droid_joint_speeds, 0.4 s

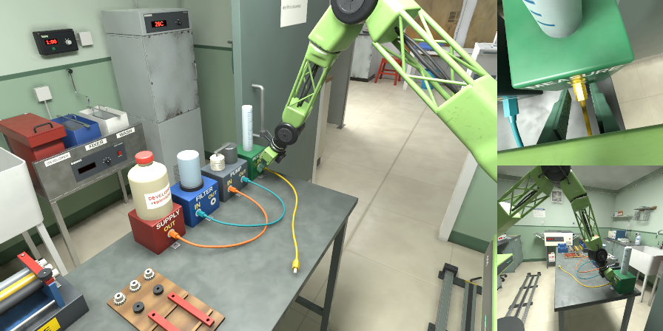R joints 15 49 109 -24 -10 8, 927 -222 42, 52 -7 -85, 0 -100 8, 33. Torso joints 717. Base. Camera 343 695 662, 50 -71 -49, -82 -57 -2

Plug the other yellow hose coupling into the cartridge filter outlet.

[0.01, -0.10, 0.07, -0.32, 0.01, 0.24, 0.59, 0.000, 0.000, 0.000, 0.000]
